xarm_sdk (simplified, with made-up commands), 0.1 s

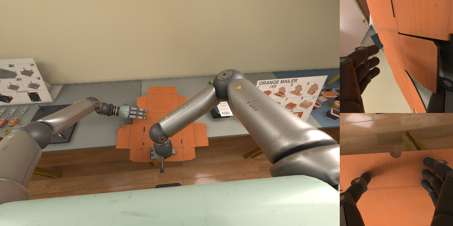R 350 16 2, 18 3 -98, 2 100 4, 92, tips 0 -56 145, 23 54 147, 0 54 147, -23 54 146. L 590 129 57, -1 -93 -38, 47 33 -82, 61, tips 0 40 145, 23 -38 147, 0 -38 147, -23 -38 147. Base. Head -5 54. Camera 129 -4 712, 58 -5 -81, -8 -100 0
right.set_servo_cartesian([350.0, 16.3, 2.2, 177.8, 10.3, 178.5])
right.set_gripper_position(621)
right.move_thumb(0.0, -56.0, 144.9)
right.move_index(23.0, 53.8, 146.5)
right.move_middle(0.0, 53.8, 146.5)
right.move_ring(-23.0, 54.2, 146.5)
left.set_servo_cartesian([589.6, 129.3, 56.5, -114.8, 25.9, 168.1])
left.set_gripper_position(410)
left.move_thumb(0.0, 40.4, 145.1)
left.move_index(23.0, -38.2, 146.5)
left.move_middle(0.0, -38.2, 146.5)
left.move_ring(-23.0, -38.2, 146.5)
base.move(0.0, 0.0, 0.0)
head.move(-4.6, 54.3)

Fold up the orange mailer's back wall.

right.set_servo_cartesian([358.1, 15.7, 26.7, 177.7, 10.4, 178.5])
right.move_thumb(0.0, -56.1, 144.9)
right.move_index(23.0, 53.6, 146.3)
right.move_middle(0.0, 53.6, 146.3)
right.move_ring(-23.0, 53.6, 146.3)
left.set_servo_cartesian([589.1, 101.7, 54.4, -114.2, 26.1, 168.6])
left.set_gripper_position(409)
left.move_index(23.0, -37.4, 146.8)
left.move_middle(0.0, -37.4, 146.8)
left.move_ring(-23.0, -37.4, 146.8)
base.move(-0.1, 0.0, 0.0)
